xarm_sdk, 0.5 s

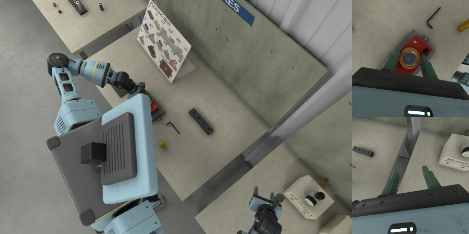R 530 -415 276, 52 38 -76, 59 -81 0, 58. L 348 316 82, 34 -48 -81, -81 -59 1, 50. Base. Camera 210 -311 1390, 16 33 -93, 85 -53 -4
right.set_servo_cartesian([529.7, -415.3, 276.1, -179.9, -40.4, 36.2])
right.set_gripper_position(448)
left.set_servo_cartesian([348.2, 315.7, 82.1, 179.5, -36.3, -53.7])
left.set_gripper_position(388)
base.move(0.0, 0.0, 0.0)

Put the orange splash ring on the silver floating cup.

right.set_servo_cartesian([529.9, -415.3, 275.8, -179.8, -40.4, 36.2])
left.set_servo_cartesian([347.6, 315.9, 80.8, 179.6, -36.3, -53.7])
left.set_gripper_position(504)
base.move(-0.1, 0.2, 0.0)
